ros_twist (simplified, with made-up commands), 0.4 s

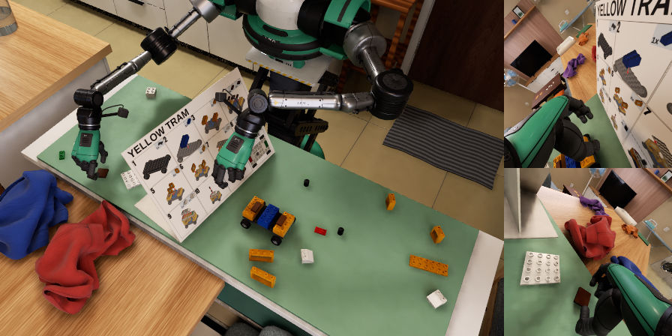R 701 -257 29, 0 0 -100, 90 43 0, 24, tips 16 20 106, 16 74 108, 6 43 74, -10 40 66, -21 39 60. L 579 138 145, 0 -1 -100, -100 6 0, 39, tips 15 -20 125, 24 -74 126, 6 -74 126, -10 -40 66, -21 -39 59. Base. Camera 1111 545 1017, -53 -33 -78, -53 85 0

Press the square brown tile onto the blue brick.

right_twist: {linear: {x: 0.006, y: 0.000, z: -0.011}, angular: {x: 0.00, y: 0.00, z: 0.08}}
right_gripper: {position: 0.024}
right_thumb: {thumb_x: 0.000, thumb_y: 0.000, thumb_z: 0.000}
right_index: {index_x: 0.000, index_y: 0.000, index_z: 0.000}
right_middle: {middle_x: 0.000, middle_y: 0.000, middle_z: 0.000}
right_ring: {ring_x: 0.000, ring_y: 0.000, ring_z: 0.000}
right_little: {little_x: 0.000, little_y: 0.000, little_z: 0.000}
left_twist: {linear: {x: 0.000, y: 0.000, z: 0.000}, angular: {x: 0.00, y: 0.00, z: 0.00}}
left_gripper: {position: 0.039}
left_thumb: {thumb_x: 0.000, thumb_y: 0.000, thumb_z: 0.000}
left_index: {index_x: 0.000, index_y: 0.000, index_z: 0.000}
left_middle: {middle_x: 0.000, middle_y: 0.000, middle_z: 0.000}
left_ring: {ring_x: 0.000, ring_y: 0.000, ring_z: 0.000}
left_little: {little_x: 0.000, little_y: 0.000, little_z: 0.000}
cmd_vel: {linear: {x: 0.000, y: 0.000}, angular: {z: 0.000}}
